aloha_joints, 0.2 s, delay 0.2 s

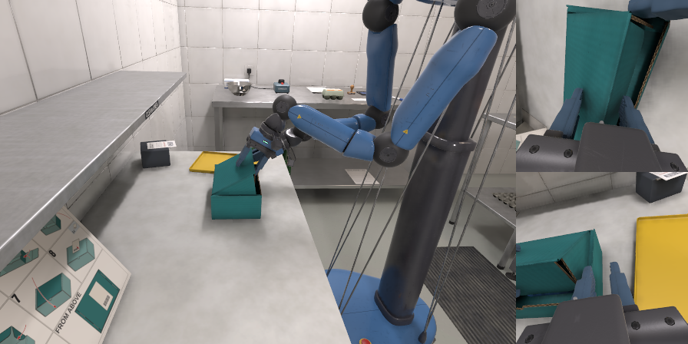R joints -9 -18 108 -16 -27 21, 519 -171 948, 90 2 -44, 0 -100 -5, 24. L joints -35 13 97 -14 -84 -62, 541 -40 976, 49 -4 -87, -87 7 -49, 54. Torso joints 777. Base. Camera 666 855 1387, -16 -89 -43, -99 16 3
[-0.608, 0.234, 1.685, -0.247, -1.473, -1.079, 0.57, -0.163, -0.309, 1.877, -0.271, -0.473, 0.361, 0.26, 0.777, 0.000, 0.000, 0.000]

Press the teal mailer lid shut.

[-0.627, 0.188, 1.697, -0.250, -1.452, -1.049, 0.85, -0.164, -0.307, 1.870, -0.270, -0.481, 0.355, 0.26, 0.777, 0.000, 0.000, 0.000]
